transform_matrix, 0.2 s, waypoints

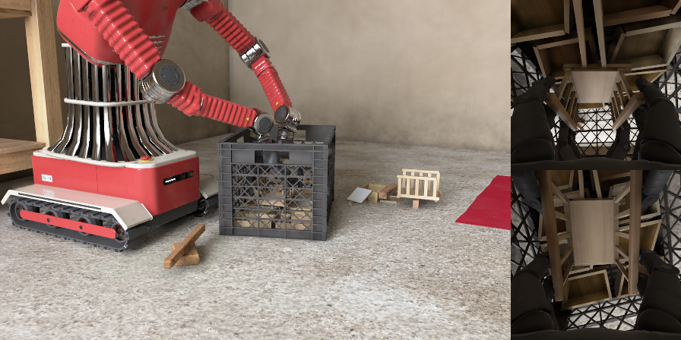R 482 209 122, 1 30 -95, 99 14 6, 106, tips 19 -63 147, 18 59 147, -18 59 147, -18 -59 147. L 467 303 122, 9 -41 -91, 99 15 3, 118, tips 19 66 148, 18 -68 147, -18 -61 148, -18 59 149. Camera 1240 -1190 511, -49 85 -20, 86 50 -1
right matrix: -0.148 0.989 0.015 0.482 0.945 0.137 0.296 0.209 0.291 0.058 -0.955 0.122; gripper: 0.106; thumb: 0.019 -0.063 0.147; index: 0.018 0.059 0.147; middle: -0.018 0.059 0.147; ring: -0.018 -0.059 0.147
left matrix: -0.123 0.988 0.088 0.467 0.898 0.149 -0.414 0.303 -0.422 0.028 -0.906 0.122; gripper: 0.118; thumb: 0.019 0.066 0.148; index: 0.018 -0.068 0.147; middle: -0.018 -0.061 0.148; ring: -0.018 0.059 0.149

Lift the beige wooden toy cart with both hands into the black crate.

right matrix: -0.147 0.989 0.014 0.481 0.946 0.137 0.295 0.209 0.290 0.056 -0.955 0.122; gripper: 0.091; thumb: 0.019 -0.052 0.149; index: 0.018 0.041 0.149; middle: -0.018 0.041 0.150; ring: -0.018 -0.043 0.149
left matrix: -0.125 0.988 0.093 0.468 0.898 0.153 -0.413 0.303 -0.422 0.032 -0.906 0.122; gripper: 0.119; thumb: 0.019 0.068 0.148; index: 0.018 -0.069 0.147; middle: -0.018 -0.062 0.148; ring: -0.018 0.060 0.149
